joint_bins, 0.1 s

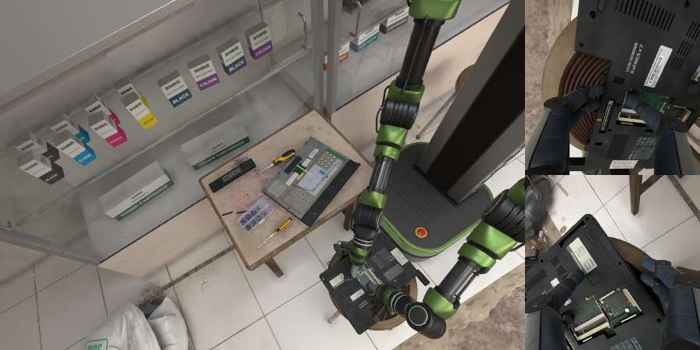R joints -36 12 59 15 -17 139, 550 89 496, 39 -1 -92, -49 -85 -20, 80, tips 0 -49 146, 12 48 147, -12 48 147. L joints 15 13 60 48 -81 73, 521 236 485, 4 -13 -99, 17 -98 14, 32, tips 0 27 145, 12 -20 146, -12 -24 146. Torso joints 451. Camera 734 207 1608, -10 -48 -87, -84 51 -18

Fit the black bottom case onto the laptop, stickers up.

128 128 128 128 128 128 162 128 128 128 128 128 128 128 128 128 128 128 128 128 128 128 46 128 122 126 128 132 126 128 133 126 128
